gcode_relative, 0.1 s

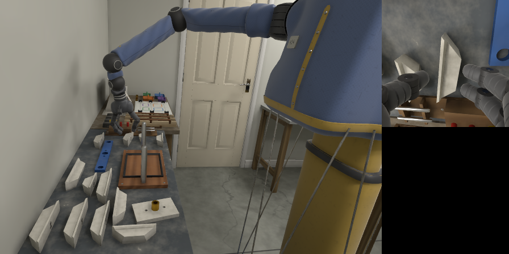R 715 -542 84, -17 -18 -97, 98 -16 -15, 46, tips 0 -35 177, 15 34 178, -15 34 178. Camera 671 725 551, -22 -92 -33, -97 20 9

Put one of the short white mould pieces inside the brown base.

G91 G1 X0.0 Y0.0 Z0.0 A0.0 B0.0 C0.0 S47.0
